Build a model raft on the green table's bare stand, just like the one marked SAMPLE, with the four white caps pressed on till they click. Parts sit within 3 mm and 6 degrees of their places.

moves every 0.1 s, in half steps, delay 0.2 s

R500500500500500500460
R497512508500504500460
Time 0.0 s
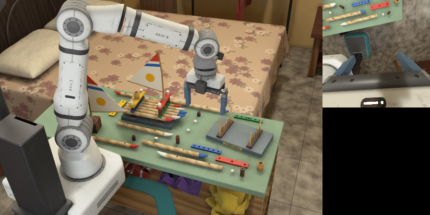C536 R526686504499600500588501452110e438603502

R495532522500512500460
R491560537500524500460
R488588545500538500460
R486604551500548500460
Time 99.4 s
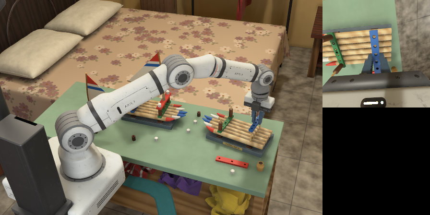C536 R587757570499600500584501446017e506669537

hold
hold
R500504500
R498510501
R498512501
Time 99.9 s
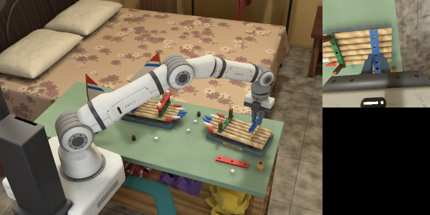C536 R588757570499600500584501446017e506670537

R500510500
R500512500
R500514500
R500518500
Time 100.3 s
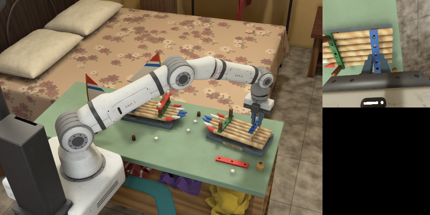C536 R587760570499600500584501446017e506671538

R500526500
R499538498
R499546498
R500536500
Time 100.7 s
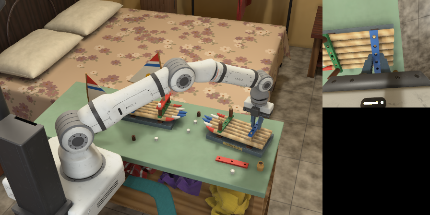C536 R587767570499600500584501446017e507674538

R500520500
R500510500
R500508500
hold
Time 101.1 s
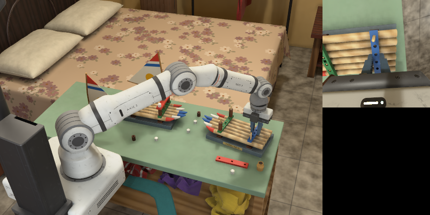C536 R587772570499600500584501446017e508677538

hold
R497500499
hold
R500500500
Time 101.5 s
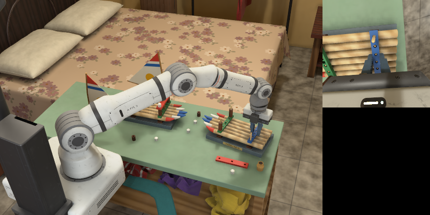C536 R587772570499600500584501446017e508678538

hold
R500500500500500500510
hold
hold
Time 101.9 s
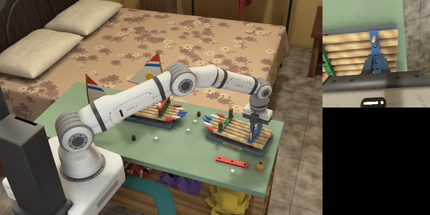C536 R587772570499600500584501446022e508678538

hold
R498494501
R494476505
R481460516502502499500
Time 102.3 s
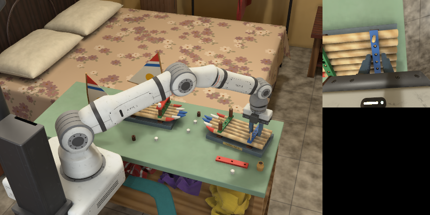C536 R587771570499600500584501446027e508677538

R451464541505504496500
R420482566506506495507
R405494580506508495500
R403500581508508494500
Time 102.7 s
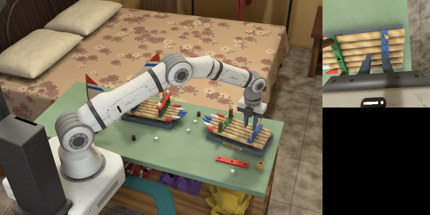C536 R577766578502600503583500444027e502664542

R404500578510508493500
R404500578512510492500
R405502580510510493500
R405502580510510493500
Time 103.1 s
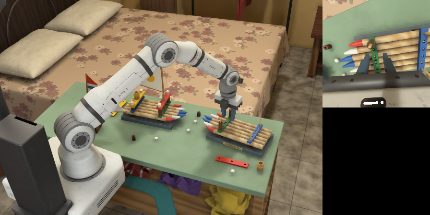C536 R554766598509599510578500437034e490651550

R407504579510510493500
R410510577508508494500
R429522564506506495500
R450530550505504497500
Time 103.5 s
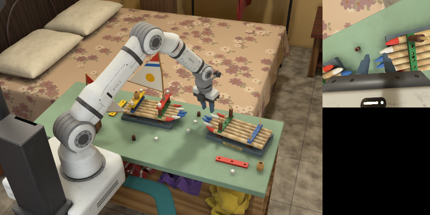C536 R536767613514598515574499433034e478645559

R474530530504502498500
R490524516
R499516507
R502512504
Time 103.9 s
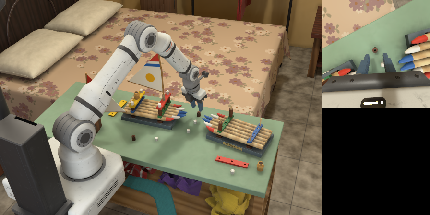C536 R529773620517597517572500431034e476648564

hold
hold
hold
hold
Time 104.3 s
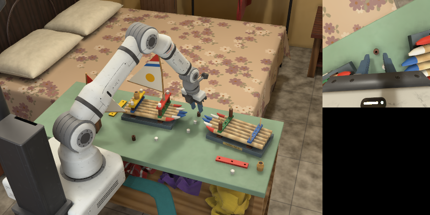C536 R529775621516597517572500431034e476650565

hold
R504516503
R507530506501502502500
R507538506
R504532505
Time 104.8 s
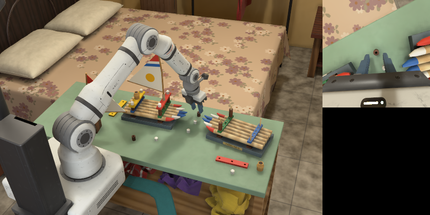C536 R530778621516597517572500431034e477653566

R502522504
R502514504
hold
R500502500
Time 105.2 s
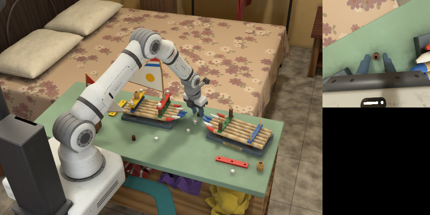C536 R531784622516597517572501430034e479657568

R500500500500500500466
hold
hold
hold
hold
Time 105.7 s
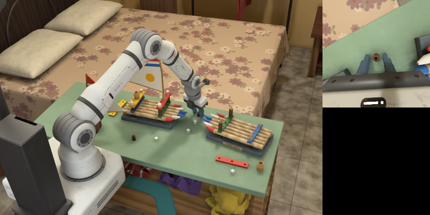C536 R531784623516597517572501430020e479657568

hold
hold
hold
R504476494
R515452489
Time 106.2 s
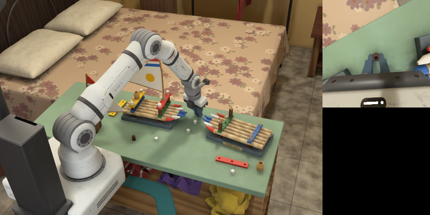C536 R531784623516597517572501430015e479657568

R543434482
R571428478500502500500
R588426476
R590428476500502500500
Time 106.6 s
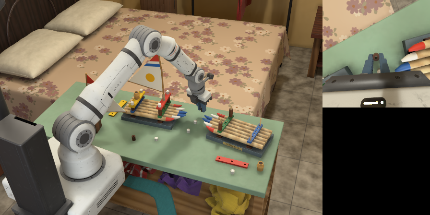C536 R542769619516597517571501430015e480651562

R592432470499504498500
R594436465
R594446456500502500500
R594456445500502500500
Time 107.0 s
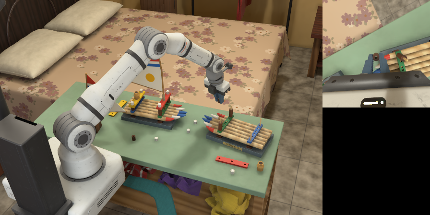C536 R560756613517597517570500429015e487651555

R590468433500504500500
R586478424
R580492416499502498500
R574500417499502498500
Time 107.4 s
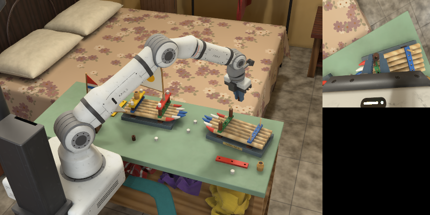C536 R579749599516597516569501427015e495656547

R558506431
R541506450500502500500
R527508468
R517508479
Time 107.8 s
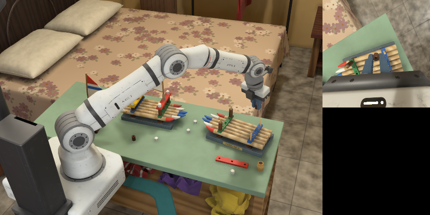C536 R592750584517597516568501426015e502662539

R508508489
R505506496
hold
hold
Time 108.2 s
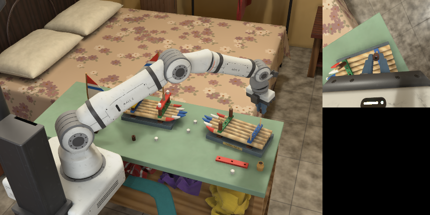C536 R595751581517597516568501426015e504664538

hold
R497514499499500498500
R496528497501500497500
R496532497
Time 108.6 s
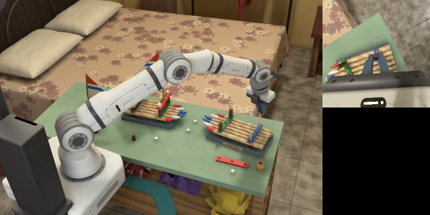C536 R595754581518597516568500426015e504664538

R499528498
R500522500
R500516500
R500516500
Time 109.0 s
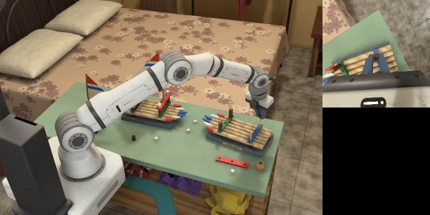C536 R594759581518597516568500426015e504667538

R499522498
R500534500
R500542500
R500532500
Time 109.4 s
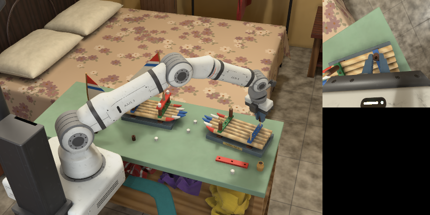C536 R594765581518597516568500426015e505669539

R500514500
R499504498
hold
R500500500
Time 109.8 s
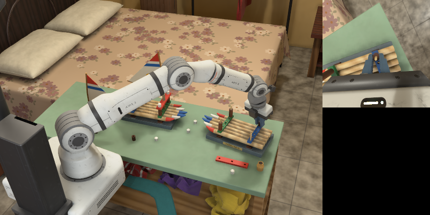C536 R594769581518597516568500426015e506672539

hold
R500500500500500500511
hold
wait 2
R497494499
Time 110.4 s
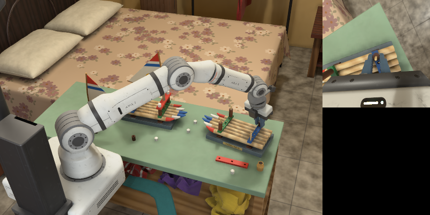C536 R594769581518597516568500426026e506672539

R490478493500504500500
R476464487498510501500
R443470472495526504500
R412488457495546509517
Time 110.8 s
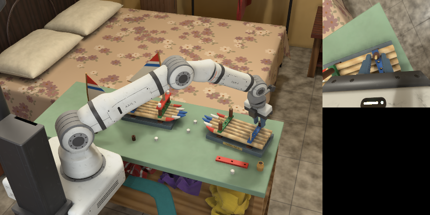C536 R593766580518597516566500425026e504666538

R399502445494560511500
R404508437495566513500
R420512423497568517500
R435512409497570517500
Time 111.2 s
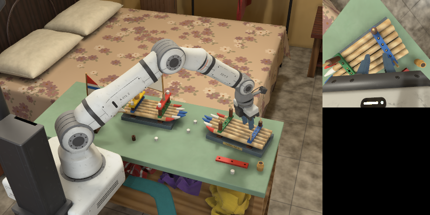C536 R575764570516599506535500406041e496649536

R452516401499568516500
R465522402502562514500
R477530422503548512500
R485536450502532508500
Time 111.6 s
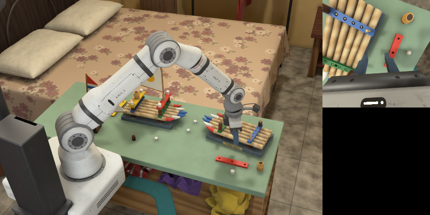C536 R561768548505600499480500402043e495643528

R493534475500520504500
R497526488499512503500
R498516496501506502500
R499510498
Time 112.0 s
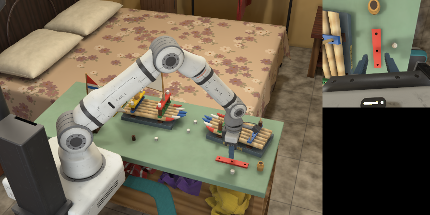C536 R559774541501600500463500407043e499647524

R500504500500502500500
hold
hold
R500500500
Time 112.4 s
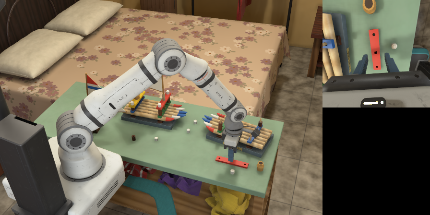C536 R559776541500600500461500408043e499648524

R500502500
R501516502
R499530503499498503500
R498536501
R500532500500500500500
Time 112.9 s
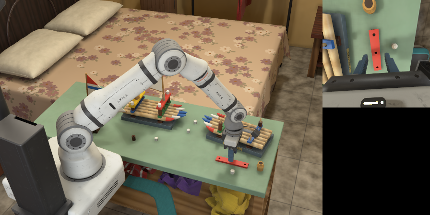C536 R559779541499600500461499408043e501650525

R500524500
R500516500
hold
hold
